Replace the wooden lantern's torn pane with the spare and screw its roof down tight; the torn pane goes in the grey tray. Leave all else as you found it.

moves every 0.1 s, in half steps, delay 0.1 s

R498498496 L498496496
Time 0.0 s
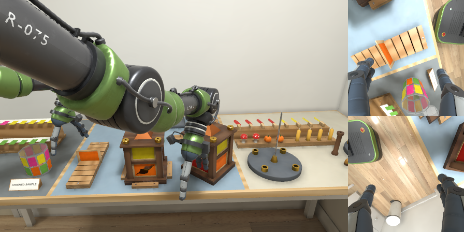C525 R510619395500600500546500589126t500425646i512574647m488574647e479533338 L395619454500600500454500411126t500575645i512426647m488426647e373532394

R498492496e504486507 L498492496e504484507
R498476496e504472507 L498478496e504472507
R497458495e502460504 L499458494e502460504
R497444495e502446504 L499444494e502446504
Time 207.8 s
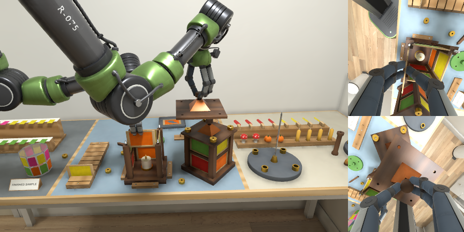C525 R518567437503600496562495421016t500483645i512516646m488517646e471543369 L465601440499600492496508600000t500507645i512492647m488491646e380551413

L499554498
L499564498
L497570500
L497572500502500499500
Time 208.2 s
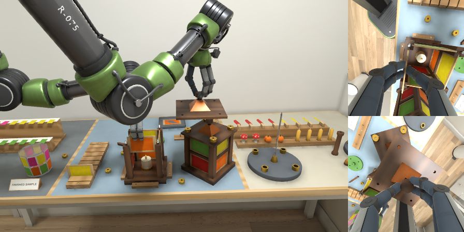C525 R518567437503600496562495421016t500483645i512516646m488517646e471543369 L465608440499600492496508600000t500507645i512492647m488491646e380551413

L497572500
L497572500
L496572498
L496572498
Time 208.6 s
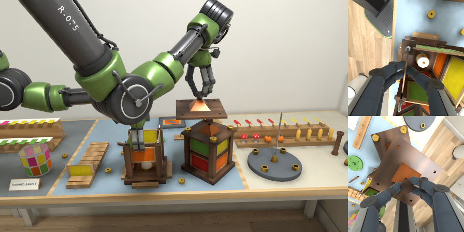C525 R518567437503600496562495421016t500483645i512516646m488517646e471543369 L465619440499600492496507600000t500507645i512492647m488491646e381550413

L497566500
L497556500
L497542500
L499530498500500497500
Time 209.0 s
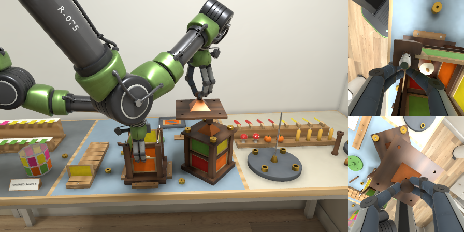C525 R518567437503600496562495421016t500483645i512516646m488517646e471543369 L465630440499600492496508600000t500507645i512492647m488491646e384550414

L497518500
hold
L497502500
hold
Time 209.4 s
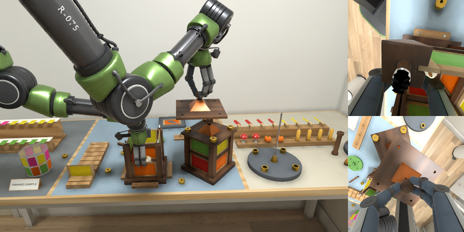C525 R518567437503600496562495421016t500483645i512516646m488517646e471543369 L465634440500600492496508600000t500507645i512492647m488491646e384549414

hold
Lt500495498i500505498m500504498
Lt500501500i500501500m500501500
L497498500500498500500t500502500i500499500m500499500
Lt500503500i500497500m500497500
L497496500t500503500i500496500m500496500
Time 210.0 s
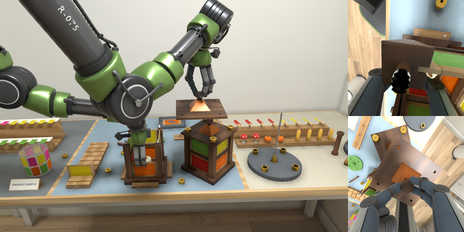C525 R518567437503600496562495421016t500483645i512516646m488517646e471543369 L465634440500600492496507600001t500509646i512491647m488490646e384549414

L497492500500500500500t500508500i500492500m500492500
L497474500t500516500i500485500m500484500
L496454498t500516500i500485500
L499432498m500491500
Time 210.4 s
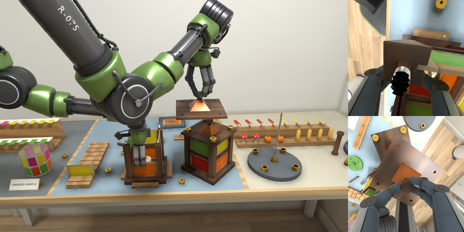C525 R518567437503600496562495421016t500483645i512516646m488517646e471543369 L465633440500600492496508600018t500517646i512483647m488482646e384549414

L499418498
L499412498
L497410500
L497408500
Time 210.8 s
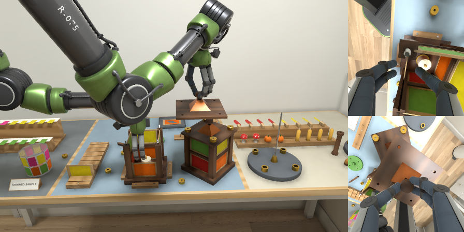C525 R518567437503600496562495421016t500483645i512516646m488517646e471543369 L465622440500600493496507600038t500528646i512473647m488473646e381550413

L497408500
L492412509500502500500
L485418526500506500500
L470434557500516500500
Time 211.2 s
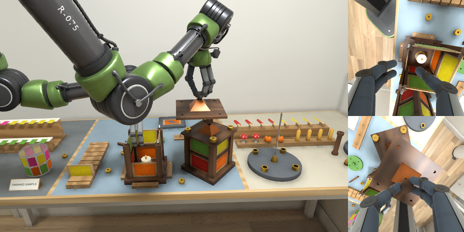C525 R518567437503600496562495421016t500483645i512516646m488517646e471543369 L465608440500600493496507600038t500528646i512473647m488473646e380551413

L457452591500524500500
L445474617500530500500
L440490629500532500500
L437506634500532500500
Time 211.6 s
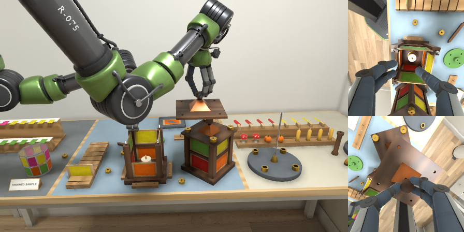C525 R518567437503600496562495421016t500483645i512516646m488517646e471543369 L460599452499600492507508599038t500528646i512473647m488473646e376552415

L435520633500532500500
L438534630502532499500
L440546626503532500500
L443560621503530500500
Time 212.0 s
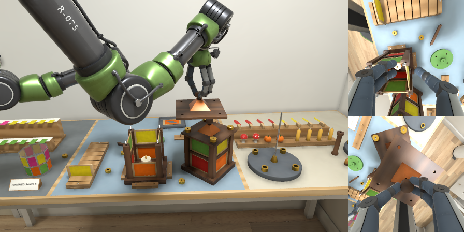C525 R518567437503600496562495421016t500483645i512516646m488517646e471543369 L450601473498600491524509597038t500528646i512473647m488473646e372552419

L447574615503528500500
L450590604502526499500
L455604592502524499500
L462618575502520499500
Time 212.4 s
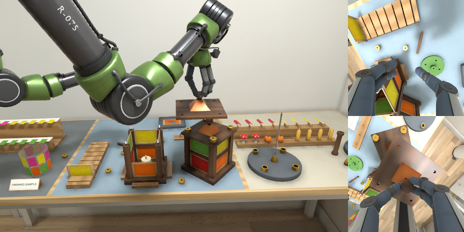C525 R518567437503600496562495421016t500483645i512516646m488517646e471543369 L442612492496600492539509592039t500528646i512473647m488473646e371552424

L470626560502516499500
L479626540
L486618523502506499500
L492596509
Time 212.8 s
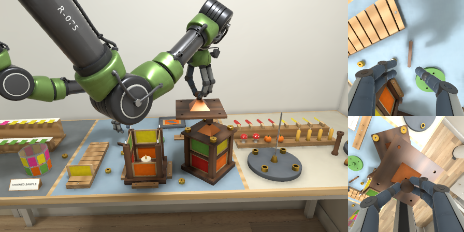C525 R518567437503600496562495421016t500483645i512516646m488517646e471543369 L437632503496600492548509587039t500528646i512473647m488473646e375550431

L494572502
L496542498
hold
hold
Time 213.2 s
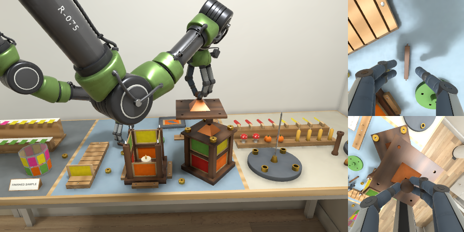C525 R518567437503600496562495421016t500483645i512516646m488517646e470543369 L436645505496600493549508587039t500528646i512473647m488473646e379547436

hold
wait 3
L500498497
L502498499
hold
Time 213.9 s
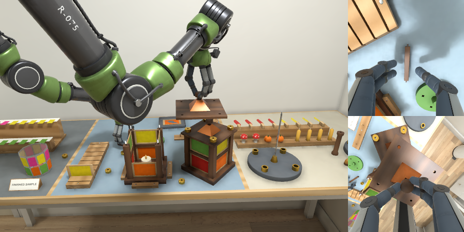C525 R518567437503600496562495421016t500483645i512516646m488517646e470543369 L436646504496600493549508587039t500528646i512473647m488473646e379547436

hold
L499498498
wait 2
L499508498500492500500t500494499i500506499m500505500
L499520498500488500500
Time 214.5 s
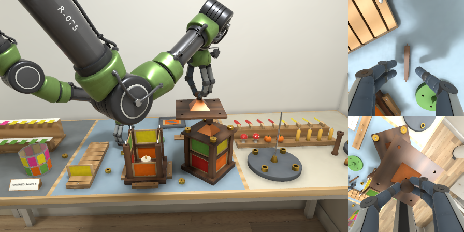C525 R518567437503600496562495421016t500483645i512516646m488517646e470543369 L437646504496600493549508587038t500528646i512473647m488473646e379547436

L499526498500488500500t500495500i500506500m500505500
L499528498t500496500i500505500m500505500
L497522497t500496500i500505500m500505500
L499516498t500495500i500505500m500505500
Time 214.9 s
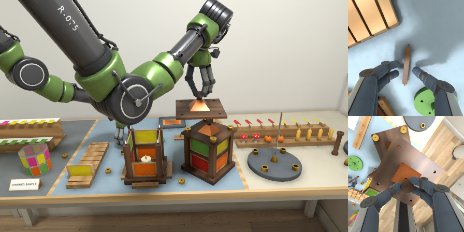C525 R518567437503600496562495421016t500483645i512516646m488517646e470543369 L437650504496600493544508589025t500522645i512480647m488479646e382545439

Lt500496500i500505500m500505500
Lt500496500i500505500m500505500
Lt500496500i500505500m500505500
Lt500496500i500505500m500505500
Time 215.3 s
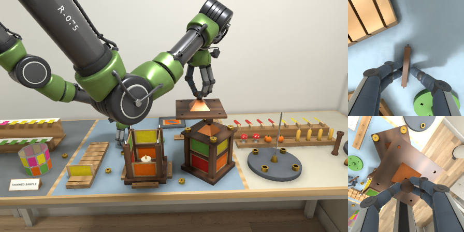C525 R518567437503600496562495421016t500483645i512516646m488517646e470543369 L437652504496600493544508590014t500517645i512486647m488485647e383544440

Lt500496500m500504500
Lt500498499i500502499m500502499
Lt500491496i500507497m500507497
L497496497t500484492i500512494m500512494
L499478498t500483492i500514494m500513494
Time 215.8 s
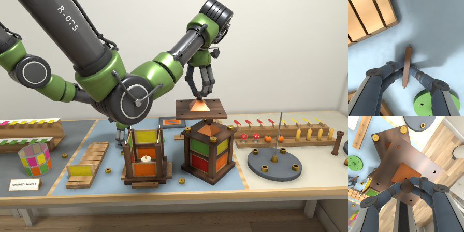C525 R518567437503600496562495421016t500483645i512516646m488517646e470543369 L437652504496600493544508590008t500514645i512489646m488488646e383544440

L499454498m500513494
L499430498
L498412494
L502390487500498500500
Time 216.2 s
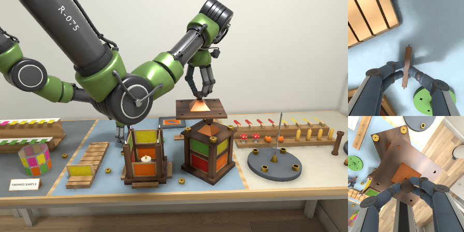C525 R518567437503600496562495421016t500483645i512516646m488517646e470543369 L437647504496600493544508590006t500513644i512489646m488489646e380547437

L507376475500496500500
L519368457500492500500
L527370440499488498500
L535378422499484498500
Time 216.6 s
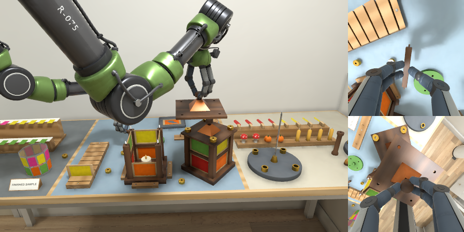C525 R518567437503600496562495421016t500483645i512516646m488517646e471543369 L438629502497600493542508590006t500513644i512489646m488489646e374550429

L541390406497482497500
L546404394496480498500
L552418386496478498500
L554430379496476498500
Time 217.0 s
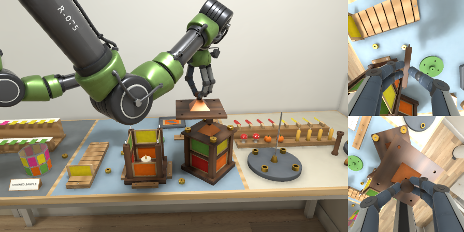C525 R518567437503600496562495421016t500483645i512516646m488517646e471543369 L444611488499600492534508594006t500513644i512489646m488489646e371552422

L558442375497474497500
L557452371497474497500
L560462368497474497500
L561474365497474497500
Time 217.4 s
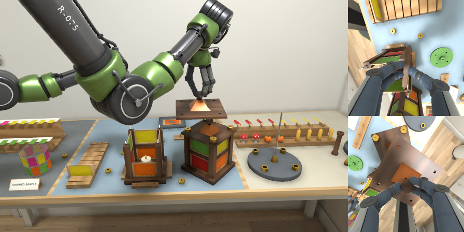C525 R518567437503600496562495421016t500483645i512516646m488517646e471543369 L453601469501600491521509597006t500513644i512489646m488489646e372552418

L559488367496474498500
L554506379496476498500
L546524397497478497500
L529536430
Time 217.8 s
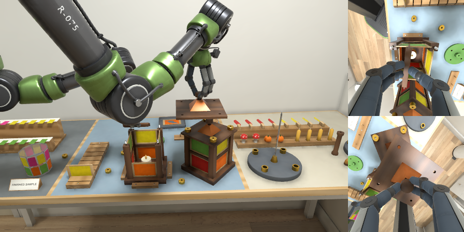C525 R518567437503600496562495421016t500483645i512516646m488517646e471543369 L463598448504599490507510599006t500513644i512489646m488489646e376552415

L516538460499492498500
L504528483
hold
hold
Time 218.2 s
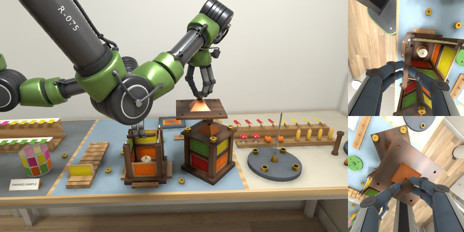C525 R518567437503600496562495421016t500483645i512516646m488517646e471543369 L467604440505599490501510599006t500513644i512489646m488489646e379551413

hold
hold
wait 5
L497502500
L497506500497500500500
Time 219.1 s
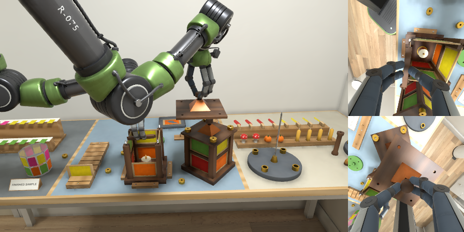C525 R518567437503600496562495421016t500483645i512516646m488517646e471543369 L467605439505599490501510599006t500513644i512489646m488489646e379551413

L497512500494498500500
L497514500492498499500
L497514500492498499500
L497514500
